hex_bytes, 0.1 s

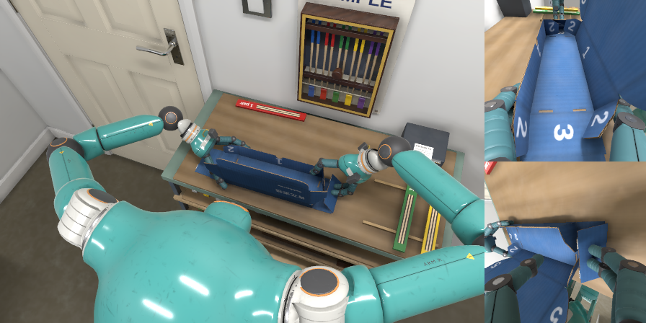R 147 930 539, -57 80 18, 73 59 -35, 67, tips 0 -42 146, 12 43 147, -12 41 147. L -113 965 628, 74 57 -36, -44 0 -90, 126, tips 0 77 145, 12 -66 147, -12 -66 147. Base. Camera 1855, -8 83 55, 100 9 0

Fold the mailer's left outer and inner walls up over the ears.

8018007FA8008008007988008008008008008008007FF7F180080080080080080005E800800800800800800800800800800800800
